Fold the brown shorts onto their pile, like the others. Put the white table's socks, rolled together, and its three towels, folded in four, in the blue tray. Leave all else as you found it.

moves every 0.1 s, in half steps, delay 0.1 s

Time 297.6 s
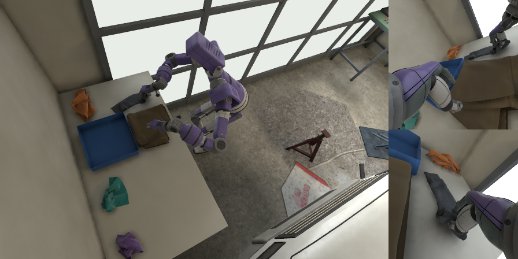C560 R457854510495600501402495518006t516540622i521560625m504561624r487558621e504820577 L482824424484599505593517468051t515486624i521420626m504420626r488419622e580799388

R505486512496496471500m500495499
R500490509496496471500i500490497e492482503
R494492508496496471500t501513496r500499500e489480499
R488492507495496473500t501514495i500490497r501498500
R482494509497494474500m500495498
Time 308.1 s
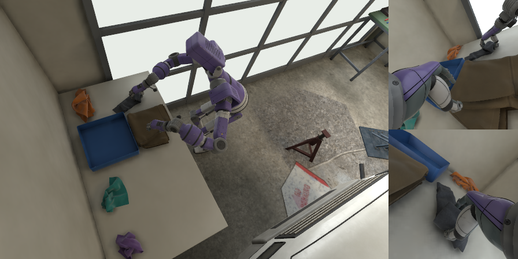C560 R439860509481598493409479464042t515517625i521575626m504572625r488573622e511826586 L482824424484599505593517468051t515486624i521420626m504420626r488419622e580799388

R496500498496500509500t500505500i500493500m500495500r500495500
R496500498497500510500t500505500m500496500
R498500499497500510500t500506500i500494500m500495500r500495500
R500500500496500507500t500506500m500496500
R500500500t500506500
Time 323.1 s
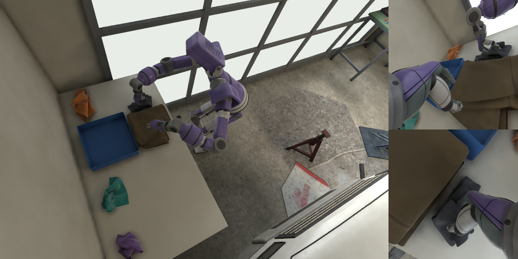C560 R457857500558575531434566465018t515530624i521564625m504563625r487563622e496804549 L482824424484599505593517468051t515486624i521420626m504420626r488419622e580799388

R486496493493500514500t499493500i500506500m500506500r500506500
R482496491491500518500t500497500i500502500m500502500r500503500
R477496488488500519500t500495500i500505500m500505500r500506500e497498521
R475494488488500519500t500498500i500502500m500502500r500503500
R475488488490500520500t500496500i500504500m500504500r500504500
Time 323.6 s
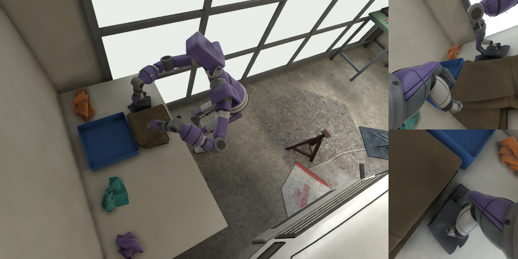C560 R453857498548584525426554460031t515524624i521570625m504570625r487570622e495805553 L482824424484599505593517468051t515486624i521420626m504420626r488419622e580799388

R479482488491500518500i500502500
R487476491489500517500t501496500i500503500m500503500r500503500
R493474496488500519500m500502500
R499474502488500523500t500498500i500502500m500502500r500502500
R504474502488500525500t500498500i500502500m500502500r500502500
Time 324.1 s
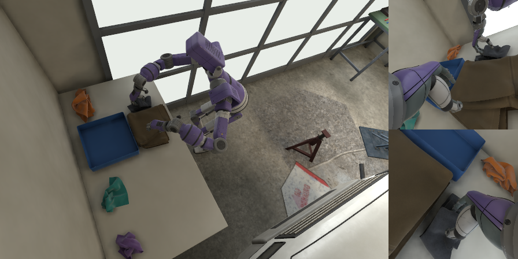C560 R448851495530594516417534456040t515519624i521574625m504574625r487575622e495805561 L482824424484599505593517468051t515486624i521420626m504420626r488419622e580799388

R507472504486500524500
R509474504487500522500i500501500m500501500
R508480506489500517500t500499500
R507486504495500511500
R504492502497500505500
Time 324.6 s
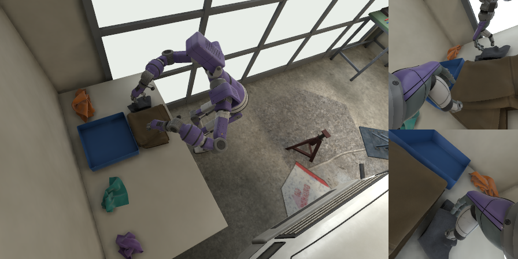C560 R449845496513599507413515453043t515518624i521576625m504576625r487576622e497806570 L482824424484599505593517468051t515486624i521420626m504420626r488419622e580799388

hold
hold
hold
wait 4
B502500500
B511501501
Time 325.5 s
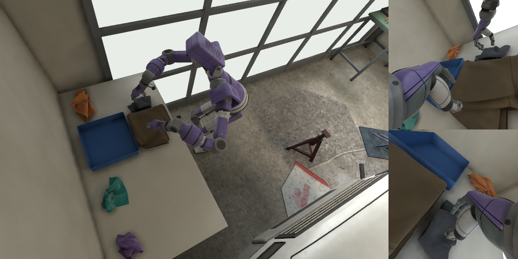C560 R449845496512599506413513453043t515518624i521576625m504576625r487576622e497807572 L482824424484599505593517468051t515486624i521420626m504420626r488419622e580799388

B524502501
B531502501
B525502501
hold
hold
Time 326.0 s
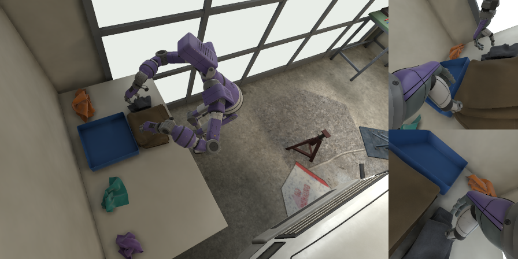C560 R437846492513599506413514453043t515518624i521576625m504576625r487576622e487807569 L471825421484599505593516468051t515486624i521420626m504420626r488419622e570799385

hold
hold
hold
hold
hold
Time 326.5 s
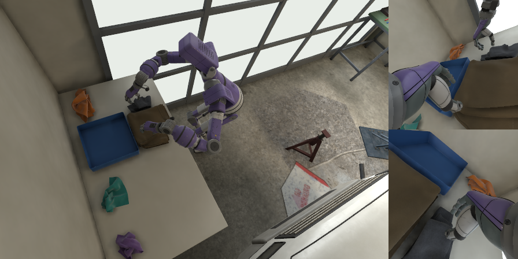C560 R439845492512599506413514453043t515518624i521576625m504576625r487576622e486807568 L472824421484599505593517468051t515486624i521420626m504420626r488419622e570799385

hold
hold
R494506495501500498500t500501500i500499500m500499500r500499500
R488510492502500496500t500504500i500498500r500497500
R482514487503500495500t500502500m500498500
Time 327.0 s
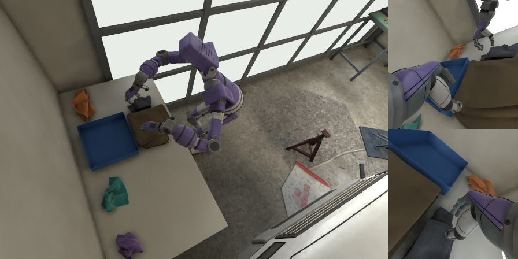C560 R438846492513599507413514453042t515518624i521575625m504575625r487576622e486807568 L472824421484599505593517468051t515486624i521420626m504420626r488419622e570799385

R477518484504500493500t500502500r500496500
R477520480504500493500t500507499i500496499m500497499
R476520481504500496500t500504500i500496500m500495500r500497500
R482516487504500497500t500502500i500499500m500499500
R487510491502502496500m500499501
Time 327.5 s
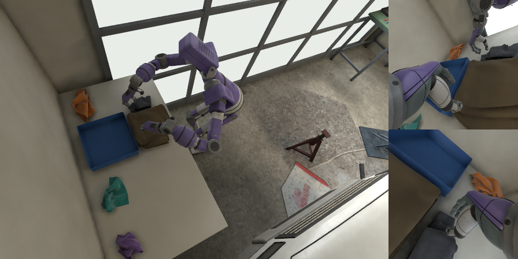C560 R433850488518598510414521454031t515524624i521571625m504571625r487571622e485806559 L472824421484599505593517468051t515486624i521420626m504420626r488419622e570799385

Rt500501500i500499500m500499500
R498502499500500500500t500508498i500495499m500497499
Rt500500501i500501500m500499499
R500500500t500505500i500498500m500498500
R500500500t500496501i500501501m500500501
R501506498501500498500
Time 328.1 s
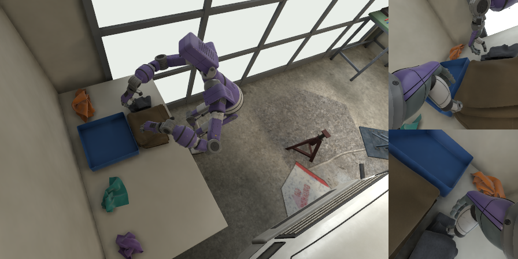C560 R432851487520597511414522454025t515528624i521569625m504569625r487570622e485806556 L472824421484599505593517468051t515486624i521420626m504420626r488419622e570799385

R502514496503500495500i500500501
R503520495504502491500t500499500i500499500
R503524495505502489500m500499500r500499500
R505526494507502486500
R507526495507502486500t500498500i500502500m500502500r500502500
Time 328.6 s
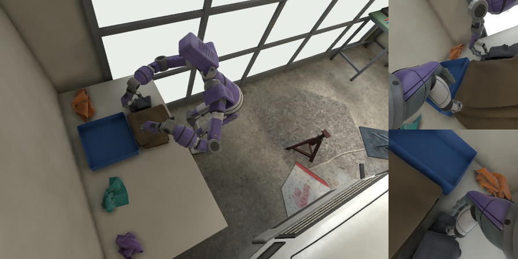C560 R433856486526595513415530456029t515525624i521569625m504569626r487569622e485806550 L472824421484599505593517468051t515486624i521420626m504420626r488419622e570799385

R506516496
R506508501502500501500t500498500i500502500m500503500
R508502506499500506500t500496500i500504500m500504500r500504500
R510500507496500507500t500498500i500502500m500502500r500502500
R509500504496500507500t500494500i500505500m500505500r500505500
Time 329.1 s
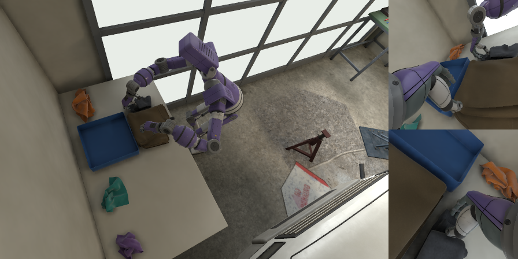C560 R435859486530594516416533457035t515522624i521572625m504572626r487572622e486807549 L472824421484599505593517468051t515486624i521420626m504420626r488419622e570799385

R509500504496500507500t500498500i500502500m500502500r500502500
R509502504494500508500t500494500i500506500m500506500r500506500
R506504505493500510500t500498500i500502500m500502500r500502500
R504506504491500518500t500496500i500503500m500503500r500503500
R505508503488500523500e509516545
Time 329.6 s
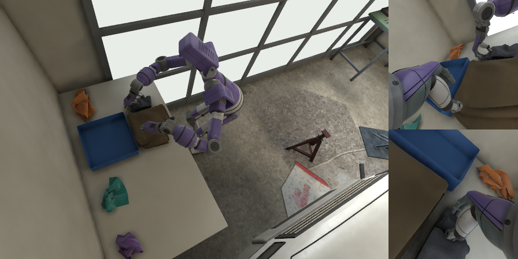C560 R436859487522597511414525456047t515516624i521578626m504578626r487579622e487810557 L472824421484599505593517468051t515486624i521420626m504420626r488419622e570799385

R507508504489500522500
R504506502492500516500
hold
Rt501500500
R500500500
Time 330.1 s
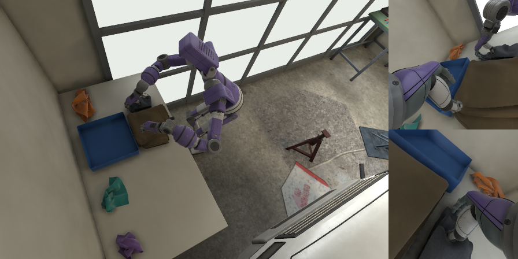C560 R437861487507600504411508454050t514514624i521579626m504579626r487580622e489814565 L472824421484599505593517468051t515486624i521420626m504420626r488419622e570799385

hold
hold
R502504501496500503500
R502506501495500506500
R502508501496500507500
R502508501
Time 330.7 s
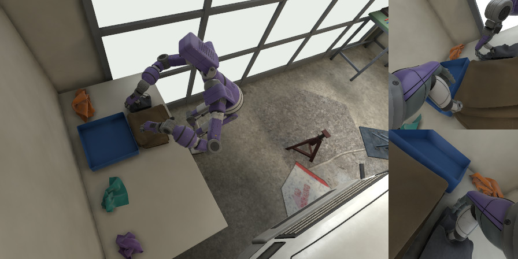C560 R437861487504600502411504454050t515514624i521579626m504579626r487580622e489815566 L472824421484599505593517468051t515486624i521420626m504420626r488419622e570799385

R500508500
R500508500
Rm500501500
hold
Rt501504500i500498500m500499500r500495500
R502508501t501514498i500492499m500496499r500493500
Rt502523496i500487498m500493499
Rt502522496i500488498m500492499r500496500
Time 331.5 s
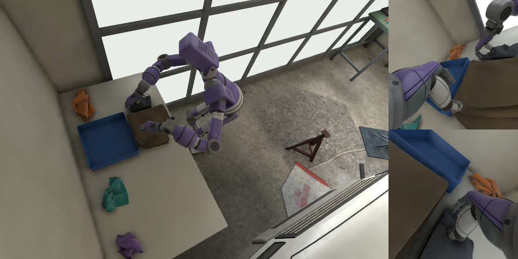C560 R437861487503600501411503454045t515517624i521576625m504578625r487576622e489815566 L473824421484599505593517468051t515486624i521420626m504420626r488419622e570799385

R500508500t501515497i500491498m500493499r500495500
R500508500t500503500i500496500m500495500r500494500
Rt499497502i500499501r500494500
Rt499495502i500501501m500498501r500495500
R502508501t499494502i500501501r500496500
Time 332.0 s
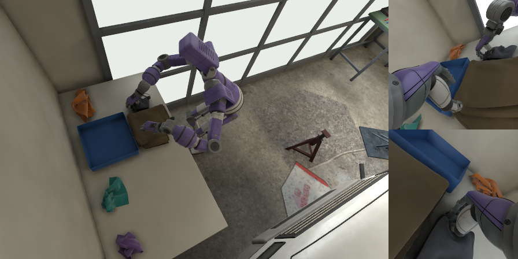C560 R437862487503600501411503454014t516537621i521564624m504567624r487566622e490815566 L473824421484599505593517468051t515486624i521420626m504420626r488419622e570799385

R502510501t499494502r500496500
Rt499494502r500499500
Rt499491503i500504501m500503501r500504500
Rt499487503i500507501m500505501r500509500
R504510502t499487502i500508501m500506501r500509500
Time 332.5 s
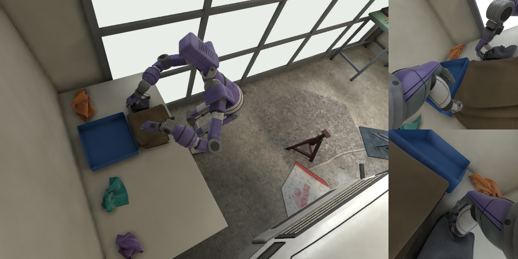C560 R437861487503600501411503454017t516534622i521565625m504567625r487564622e490815566 L473824421484599505593517468051t515486624i521420626m504420626r488419622e570799385

Rt500487501i500506500m500505500
R501510503t500488501i500505500
Rt500489501m500503500
hold
Rt500499501i500501500m500501500r500496500
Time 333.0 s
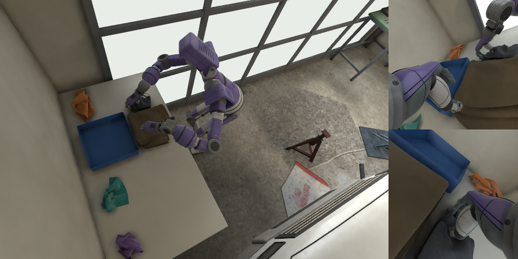C560 R437861487503600501411503454037t515522624i521573625m504573625r487573622e489815567 L473824421484599505593517468051t515486624i521420626m504420626r488419622e570799385

R504508502t501511499i500495500m500497500
Rt502521496i500489498m500494499
Rt502526493i500486497m500493498
Rt502521493i500488497m500493498r500497500
Rt501511496m500494499r500495500
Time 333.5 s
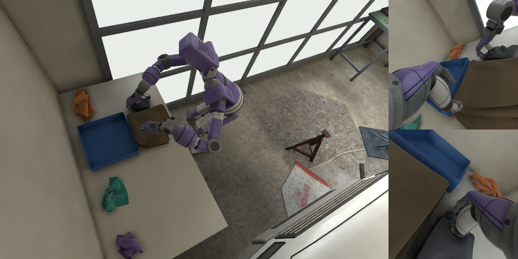C560 R438862488503600501411503454013t516538621i521564623m504568624r487569622e490815567 L473824421484599505593517468051t515486624i521420626m504420626r488419622e570799385

R502506501t500502500i500497499m500496500r500495500
R502508501t500497502i500499500m500499501r500496500
Rt499495503i500500501r500497500
Rt499493503i500501501
R502510501t499493503i500501501m500501501r500498499
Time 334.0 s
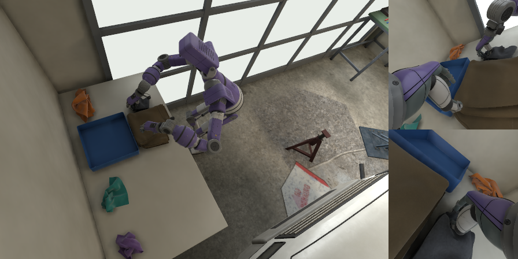C560 R437862487503600501411503454006t516541621i521562624m504564624r487562622e490816567 L473824421484599505593517468051t515486624i521420626m504420626r488419622e570799385

Rt499493503m500500501
Rt499493502i500501501m500500501r500499500
Rt499491503i500502501m500501501r500502500
R504510502t499490503i500501501m500500501r500503500
Rt499489503
Rt500494502r500498500
R503510504t501505499i500495499m500498499r500495500
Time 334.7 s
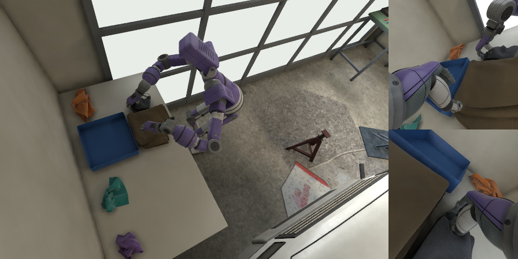C560 R438861487503600501411503454013t515535623i521563625m504564625r487564621e490816567 L473824421484599505593517468051t515486624i521420626m504420626r488419622e570799385

Rt502515495i499490497m500495498
Rt502519493i499488496m500494498
R500508500t502517493i500490496m500494498
Rt502516493i500490496r500499500
R502508501t502516493i500489496r500498500
hold
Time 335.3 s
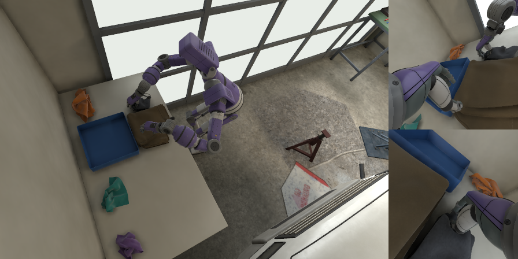C560 R438862488503600501411503454002t516542622i521558624m504560624r487558621e490816567 L473824421484599505593517468051t515486624i521420626m504420626r488419622e570799385

Rt502517493i499489496m501495498
R502510501
Rm500494498r500499500
hold
Ri500488496
Rr500499500
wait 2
R501504503500500500500i499487495r500499500
R501496503500502500500t502517492
R501486503m501494498
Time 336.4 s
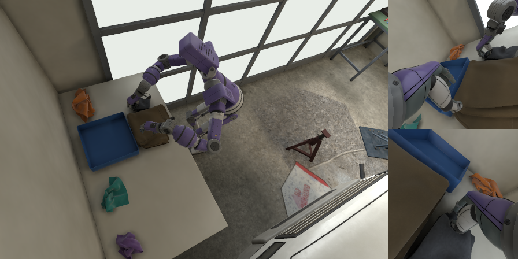C560 R438861488502600501411503454002t516542622i522559625m504560624r487556622e490816568 L472824421484599505593517468051t515486624i521420626m504420626r488419622e570799385

R501478503499502502500
R498472504
R498472504
R499472502499500502500m500494498
R500474500
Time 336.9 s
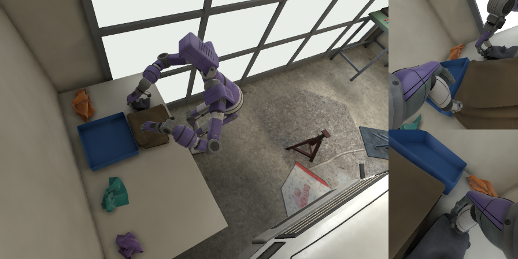C560 R438856489502600500410502456002t516542622i522559625m504560624r487556622e489814569 L472824421484599505593517468051t515486624i521420626m504420626r488419622e570799385

R499480502499502502500
R499486502t502518492r500499500
hold
hold
hold
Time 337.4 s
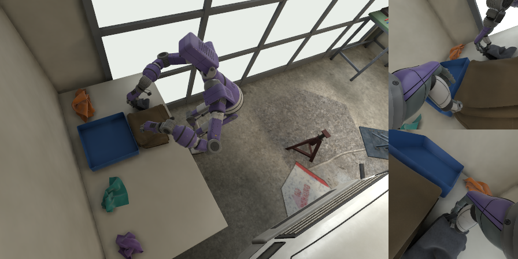C560 R438852489500600500410500456002t516542622i522559625m504559625r487555622e489813569 L472824421484599505593517468051t515486624i521420626m504420626r488419622e570799385

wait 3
R496482504499502502500
R492462512498504504500
R488444521497506505500
R488438525499508506500
R486430524499508506500e491464518
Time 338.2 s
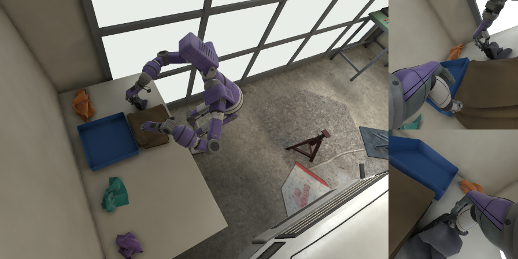C560 R435841492497600499408496460002t516542622i522559625m504559625r487555622e488809572 L472824421484599505593517468051t515486624i521420626m504420626r488419622e570799385

R486430524498508508500
R483428525496506507500
R482432522496506509500
R478430522496504512500
R477432520496504512500
